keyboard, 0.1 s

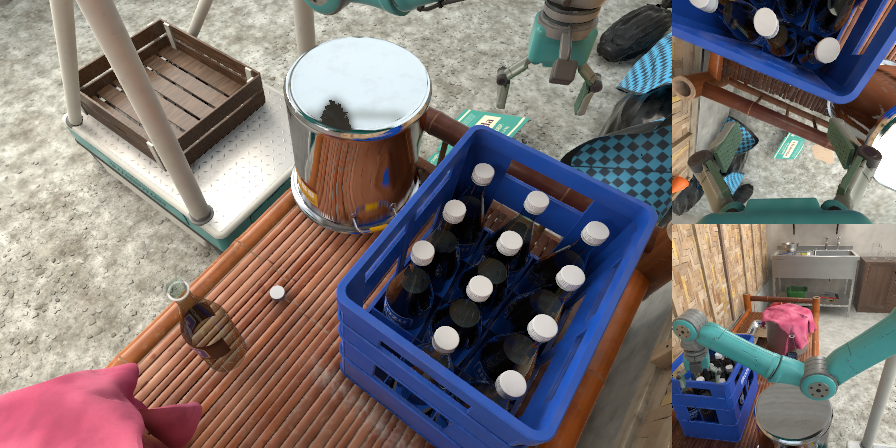R 291 475 500, 7 99 -10, -96 9 25, 96. Camera 867, -2 85 53, 100 2 0

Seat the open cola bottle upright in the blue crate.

> a14 s5 k1 e8 l2 x4
